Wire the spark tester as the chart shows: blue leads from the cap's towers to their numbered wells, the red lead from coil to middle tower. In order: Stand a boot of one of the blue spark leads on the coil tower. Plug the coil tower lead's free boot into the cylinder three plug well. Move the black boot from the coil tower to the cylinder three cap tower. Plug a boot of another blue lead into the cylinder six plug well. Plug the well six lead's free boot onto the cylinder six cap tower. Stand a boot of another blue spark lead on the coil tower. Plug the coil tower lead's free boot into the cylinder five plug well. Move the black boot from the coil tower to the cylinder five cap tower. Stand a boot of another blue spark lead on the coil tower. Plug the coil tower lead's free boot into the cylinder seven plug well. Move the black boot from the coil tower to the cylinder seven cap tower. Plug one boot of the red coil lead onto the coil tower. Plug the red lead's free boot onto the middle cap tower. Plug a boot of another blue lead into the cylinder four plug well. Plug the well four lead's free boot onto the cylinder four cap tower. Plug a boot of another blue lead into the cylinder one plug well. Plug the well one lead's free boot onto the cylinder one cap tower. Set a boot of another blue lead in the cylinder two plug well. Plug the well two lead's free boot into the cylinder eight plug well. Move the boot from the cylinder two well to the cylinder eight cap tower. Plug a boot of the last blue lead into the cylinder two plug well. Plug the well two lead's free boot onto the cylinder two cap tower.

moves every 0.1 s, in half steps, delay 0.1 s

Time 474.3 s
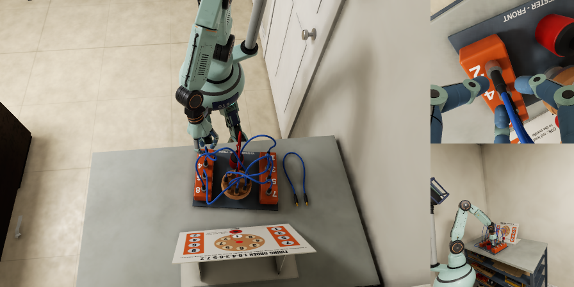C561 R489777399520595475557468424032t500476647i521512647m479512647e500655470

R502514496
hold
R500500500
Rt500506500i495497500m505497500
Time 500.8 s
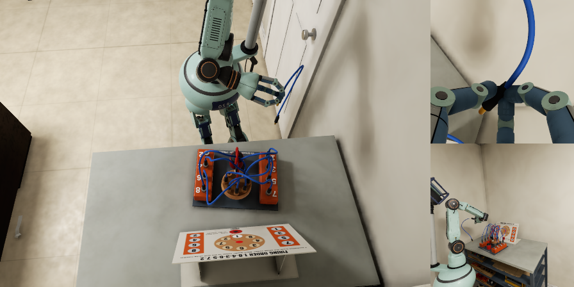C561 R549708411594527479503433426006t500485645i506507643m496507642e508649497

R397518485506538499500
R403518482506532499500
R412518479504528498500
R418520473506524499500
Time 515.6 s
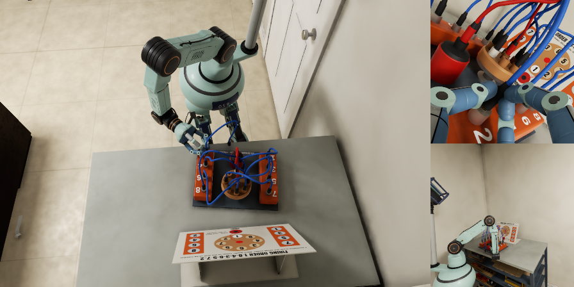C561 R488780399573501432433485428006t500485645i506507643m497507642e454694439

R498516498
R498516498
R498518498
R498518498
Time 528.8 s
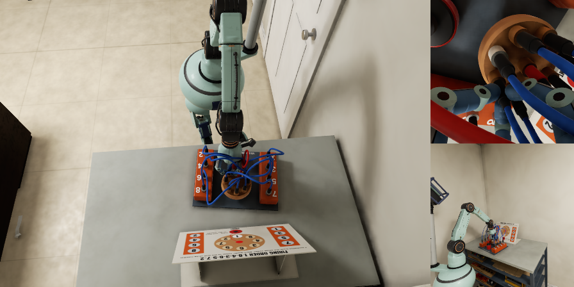C561 R512775373501596473488473404007t500489642i511506642m490506642e509661458

hold
hold
R498516498
R496506498t500527480i465480467m534480467
R496504498t500519487i474485479m526485479
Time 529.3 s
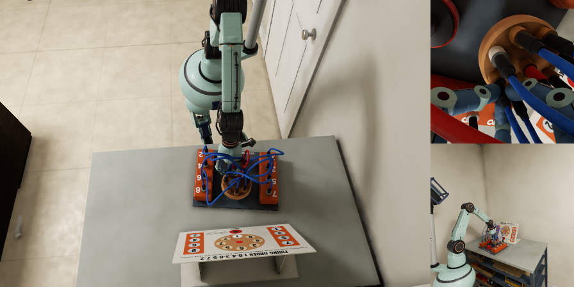C561 R512774373501596473488473404007t500489642i511506642m490506642e509661458

Rt500500499i494497497m505496497
Rt500486504i510506504m489506504
Rt500485504i512508504m486508505
Rt500485504i513509504m484509505
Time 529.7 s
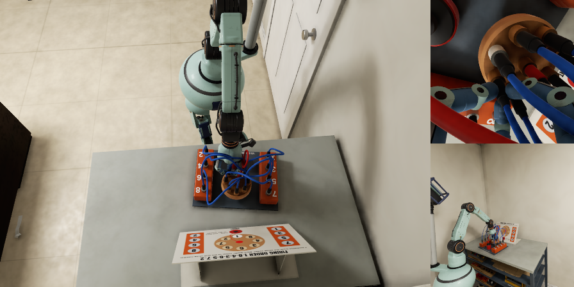C561 R512774373500596473488474404012t500485643i513507643m489506642e509661458

Rt500495501i511507503m493504502
Ri509506502m499501500
Rt500502500i508506502
hold
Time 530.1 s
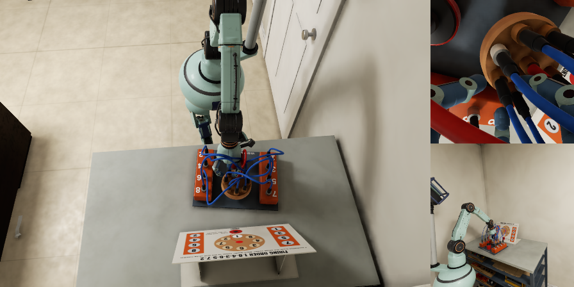C561 R511775374501596474488474404038t500472647i522512646m476514647e509661458

R502498498
R502490500
R503480508i505505501
R501470524
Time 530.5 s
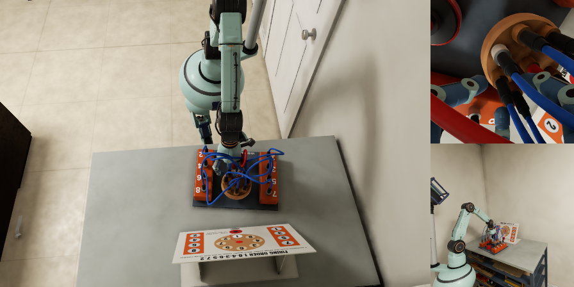C561 R511774374500597474488474404039t500474647i525514647m477514647e509661458

R497468544i501502500
R489476563i500500499
R480484578i499498499
R468488591i498495499
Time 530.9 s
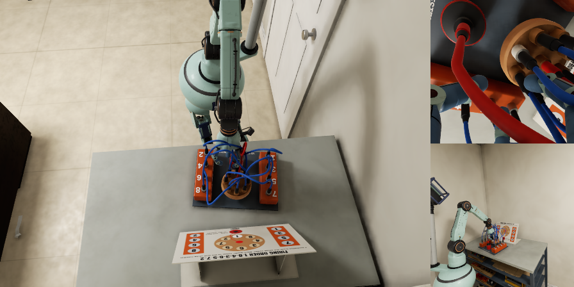C561 R510769384500596474488474404043t500474647i527522648m477514647e509656468

R464492597i498491499
R475496562i497493500
R492500521i497495500
Ri498499500
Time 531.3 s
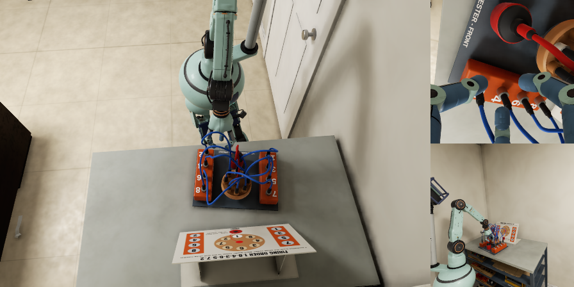C561 R504767400500596473488473404039t500474647i525514647m477514647e507651482

hold
hold
hold
R500500520502500500500t500494500i505503500m495502500
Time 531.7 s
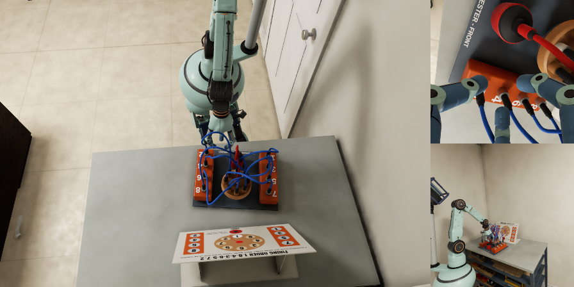C561 R504767400500596474488474404037t500474647i523513647m477514647e507651482

R499498544504500500500t500493500i506504500m495503500
R498492562510498501500
R497490570516496500500
R493488566522486498500
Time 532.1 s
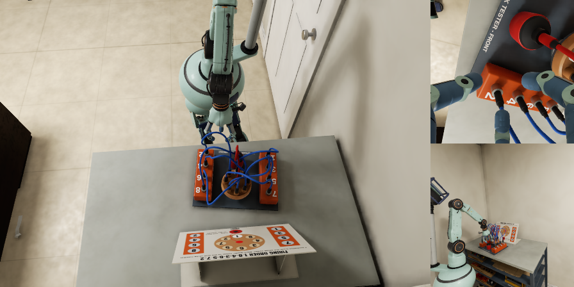C561 R504767408500597477489477403049t500467647i528516647m473516647e508650488

R488484559528474497500m499500500
R483478550531462495500
R479474544529452489500
R478472542524448484500
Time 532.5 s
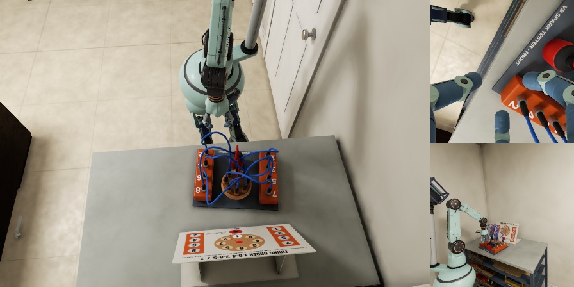C561 R501762423506600499512498401051t500467647i529517647m471516647e508649494

R476472540516448482500
R476474536510448481500
R475474532504450480500
R473474527500450480500
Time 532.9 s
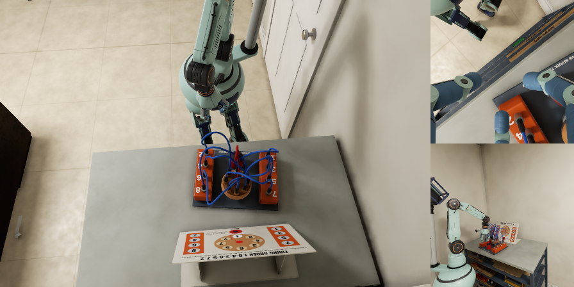C561 R496756432517598513549503413051t500467647i529517647m471516647e508649494

R471474525498450478500
R471476525494450477500
R473478523492450479500
R478480520492456483500
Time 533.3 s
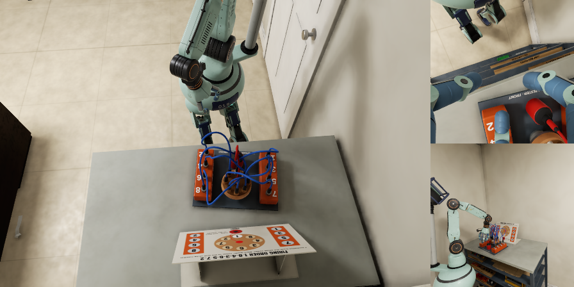C561 R490751438527595518577489437051t500467647i529517647m471516647e508649494

R482484516491466487500
R489490509493482493500
hold
hold
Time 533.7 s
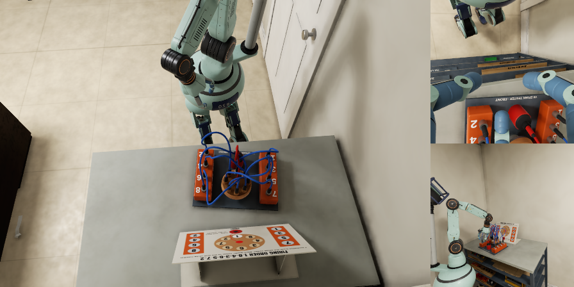C561 R487747441531593518587480455051t500467647i529517647m471516647e508649494

hold
hold
hold
hold
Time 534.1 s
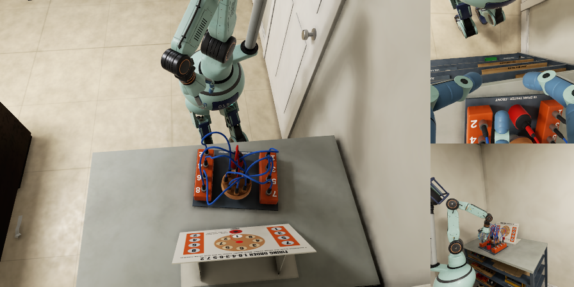C561 R487748440531593518587480455051t500467647i529517647m471516647e508649494

hold
hold
hold
hold
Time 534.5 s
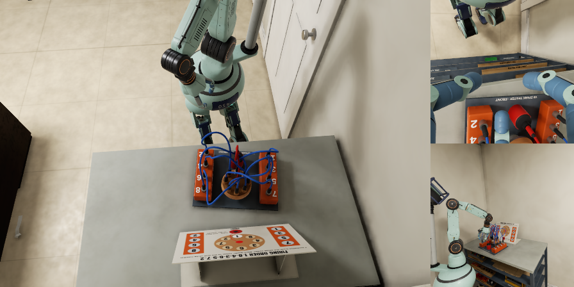C561 R487748440531593518587480455051t500467647i529517647m471516647e508649494

done
